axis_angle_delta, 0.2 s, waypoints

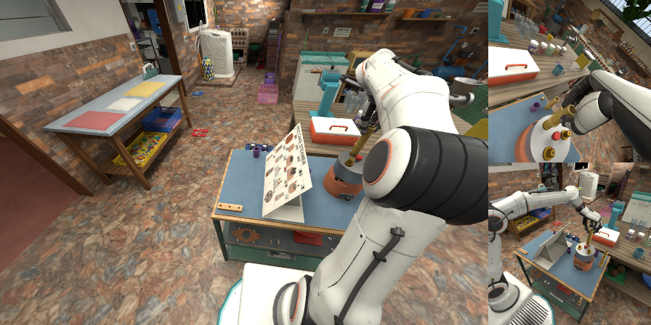R 669 -280 349, 3 -12 -99, 49 -87 12, 20, tips 21 43 176, 34 80 178, 9 87 178, -14 60 79, -31 60 72. Base. Camera 22 166 730, 70 9 -71, 13 -99 0

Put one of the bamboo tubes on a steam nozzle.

position: 0.0 0.0 -0.6; gripper: 0.5; thumb: 0.1 1.4 -0.4; index: -0.2 -0.7 -0.3; middle: 0.0 -0.8 -0.3; ring: 0.0 0.0 0.0; little: 0.1 0.0 0.0
base: 0.0 0.0 0.0
